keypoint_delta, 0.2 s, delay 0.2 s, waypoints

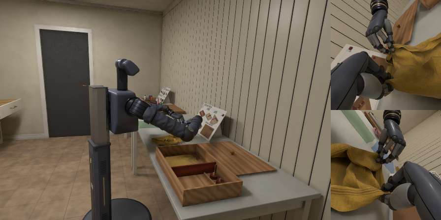R 234 510 1629, 11 88 46, -36 -40 85, 0, tips 11 36 124, 20 48 125, 3 50 127, -12 47 122, -28 49 110. L 165 510 1731, 47 88 -7, -65 39 65, 0, tips 14 -36 125, 23 -51 126, 4 -51 126, -12 -47 121, -27 -48 109. Base. Camera 605, 1 21 98, 100 -4 0

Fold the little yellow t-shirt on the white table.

R518527512506496505506496505t505519493i499489496m501491496r500500500l500500500 L517527512509497505508496504t502478492i497513495m501507496r499499500l500500500 B500500500
